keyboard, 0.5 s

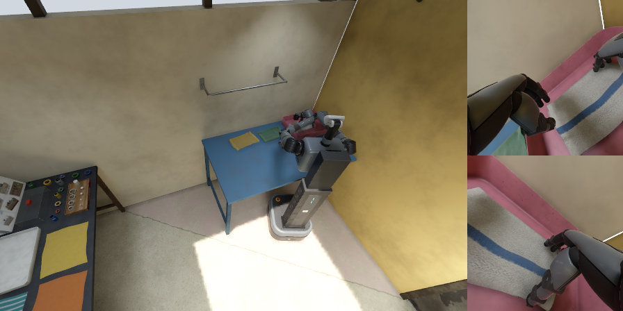R 915 1440 1766, 0 100 1, -37 -1 93, 96, tips 17 -12 122, 29 106 123, 6 105 124, -17 100 121. L 740 1344 1681, -1 100 7, 29 7 -95, 33, tips 16 -22 123, 26 -71 125, 6 -71 125, -15 -71 121. Base. Camera 1469, 3 75 66, 100 -5 0

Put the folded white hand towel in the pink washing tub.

R> d2 r1 s3 x24 thumb 0 22 4 index -1 -9 3 middle 0 -10 1 ring 0 -2 0
